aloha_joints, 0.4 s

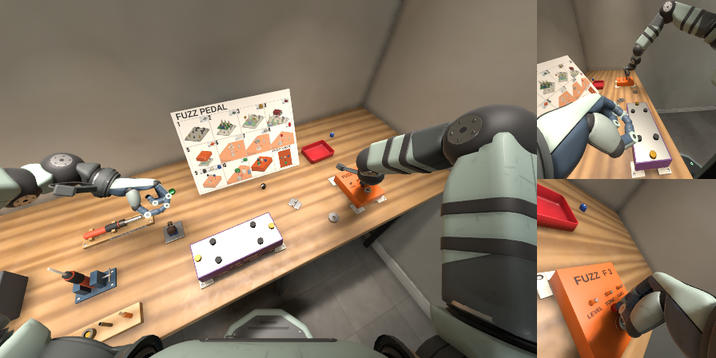R joints 119 16 13 94 39 14 26, 573 -344 62, 7 -6 -100, 71 -70 9, 0, tips 18 37 68, 15 36 103, 5 36 62, -9 33 55. L joints 153 41 -21 110 -45 -58 -32, 354 244 232, -56 -51 -66, -66 75 -2, 0, tips 14 -33 90, 16 -43 91, 6 -37 57, -8 -35 51. Torso joints 739. Base. Head 0 52. Camera 126 3 646, 62 0 -78, 0 -100 0
[2.670, 0.720, -0.364, 1.916, -0.781, -1.012, -0.551, 0.00, 0.014, -0.033, 0.090, 0.016, -0.043, 0.091, 0.006, -0.037, 0.057, -0.008, -0.035, 0.051, 2.084, 0.285, 0.222, 1.640, 0.688, 0.240, 0.457, 0.00, 0.018, 0.037, 0.068, 0.015, 0.036, 0.103, 0.005, 0.036, 0.062, -0.009, 0.033, 0.055, 0.739, 0.000, 0.000, 0.000, 0.000, 0.900]

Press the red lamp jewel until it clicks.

[2.666, 0.720, -0.355, 1.910, -0.780, -1.013, -0.543, 0.00, 0.015, -0.036, 0.089, 0.017, -0.041, 0.090, 0.005, -0.037, 0.057, -0.008, -0.035, 0.051, 2.051, 0.281, 0.221, 1.623, 0.680, 0.235, 0.455, 0.00, 0.018, 0.037, 0.068, 0.013, 0.044, 0.105, 0.005, 0.036, 0.062, -0.009, 0.033, 0.055, 0.738, 0.000, 0.000, 0.000, -0.002, 0.899]
